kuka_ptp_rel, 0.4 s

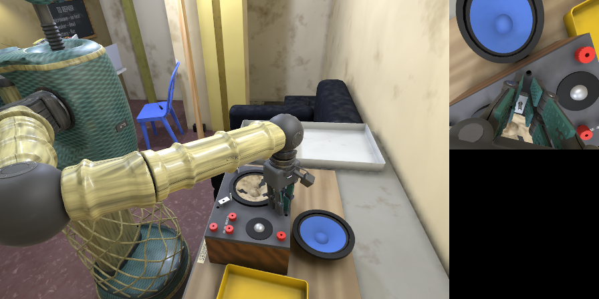R joints 100 38 76 93 -82 -82 94, 806 -152 1019, -1 0 -100, -64 -77 0, 15. Torso joints 700. Base. Camera 854 -664 1551, -30 78 -56, 95 31 -8

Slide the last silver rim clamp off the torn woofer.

PTP_REL {A1 1.72, A2 0.06, A3 1.14, A4 -1.70, A5 1.69, A6 -2.44, A7 -1.74}
GRIP(0.0)
